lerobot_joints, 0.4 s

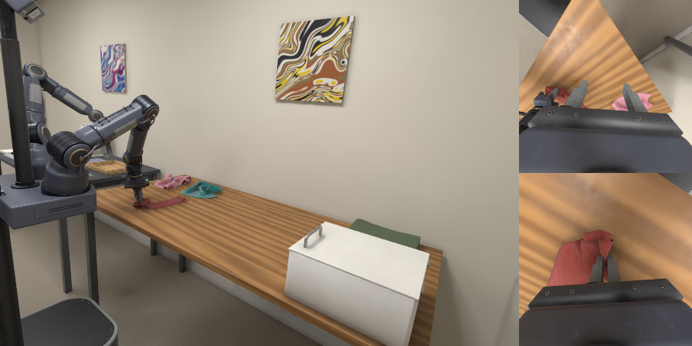R joints -10 63 14 107 -74 43 52, 415 -55 31, 8 -13 -99, -54 82 -15, 7. L joints 48 21 44 116 -35 41 -30, 421 263 212, 18 -18 -97, 70 71 0, 66. Torso joints 592. Base. Camera -351 -1351 550, 79 57 -23, 60 -80 8
{"right_j1.pos": -9.6, "right_j2.pos": 63.0, "right_j3.pos": 14.5, "right_j4.pos": 106.8, "right_j5.pos": -73.6, "right_j6.pos": 42.6, "right_j7.pos": 51.9, "right_grip.pos": 6, "left_j1.pos": 48.4, "left_j2.pos": 20.8, "left_j3.pos": 43.9, "left_j4.pos": 116.3, "left_j5.pos": -34.7, "left_j6.pos": 41.2, "left_j7.pos": -29.6, "left_grip.pos": 60, "t1.pos": 591.8, "forward.pos": 0.0, "left.pos": 0.0, "turn_left.pos": 0.0}

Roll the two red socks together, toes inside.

{"right_j1.pos": 2.5, "right_j2.pos": 59.4, "right_j3.pos": 22.5, "right_j4.pos": 105.2, "right_j5.pos": -63.9, "right_j6.pos": 43.2, "right_j7.pos": 28.3, "right_grip.pos": 5, "left_j1.pos": 48.4, "left_j2.pos": 20.8, "left_j3.pos": 43.9, "left_j4.pos": 116.3, "left_j5.pos": -34.7, "left_j6.pos": 41.2, "left_j7.pos": -29.6, "left_grip.pos": 60, "t1.pos": 591.9, "forward.pos": -0.2, "left.pos": 0.1, "turn_left.pos": 0.0}
